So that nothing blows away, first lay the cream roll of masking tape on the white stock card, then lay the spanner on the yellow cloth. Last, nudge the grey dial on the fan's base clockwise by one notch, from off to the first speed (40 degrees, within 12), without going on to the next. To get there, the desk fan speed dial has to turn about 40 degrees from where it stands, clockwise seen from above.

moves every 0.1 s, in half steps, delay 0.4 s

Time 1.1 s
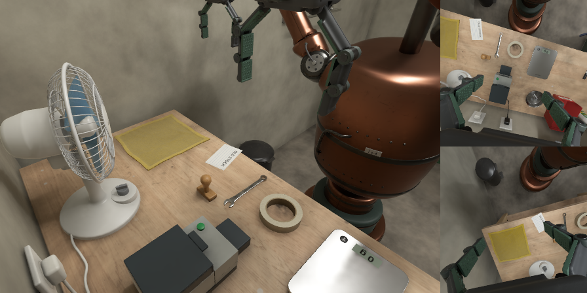C536 R499554474500600500567500426138e553513540 L523539341500600500567500425138e600514362

hold
L503510505
L509532510500502500500e547474451
L517562517500504500500e571466425
R502498498 L524590524500506500500e581470416
L531610532502508500500e577480417
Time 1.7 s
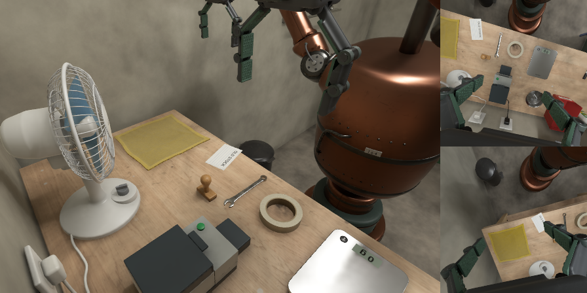C536 R499554474500600500567500426138e553513540 L523539341500600500567500425138e600514362

L533622536502510500500e565492428
L534628538502510500500e553500438
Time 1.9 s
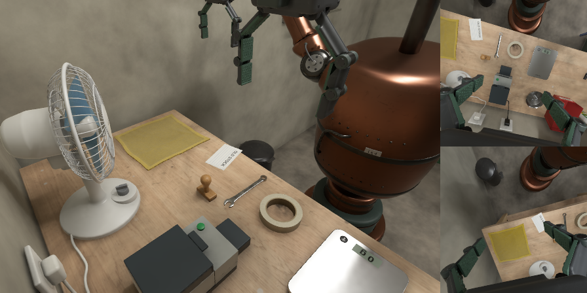C536 R499555474500600500567500426138e553514540 L523542342500600500566499425138e603512359

L534630538502510500500e541508448
L534628540502510500500e532510457
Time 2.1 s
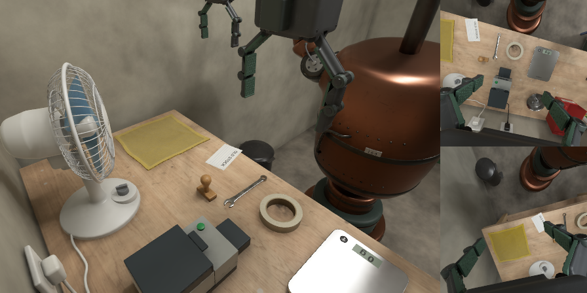C536 R499554474500600500567500426138e553514540 L525550344500600499565499424138e609509352

L534628538502510500500e522514463
L534628538500510500500
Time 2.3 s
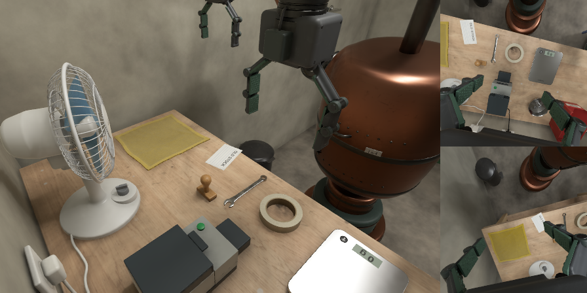C536 R499554474500600500567500426138e553513540 L528560347500600499563499422138e615508346

L533630536500508500500
L529632535500508500500e496526475
